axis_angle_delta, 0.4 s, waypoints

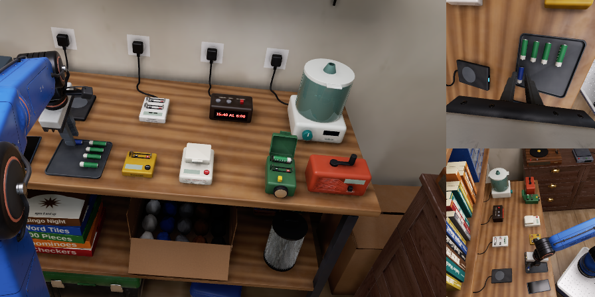R 604 426 35, 20 20 -96, -68 -68 -29, 22. Camera 280 -455 789, 56 51 -66, 73 -68 9

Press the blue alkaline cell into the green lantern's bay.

position: 0.3 0.4 -1.5; rotation: 0.94 -0.20 0.28 0.2
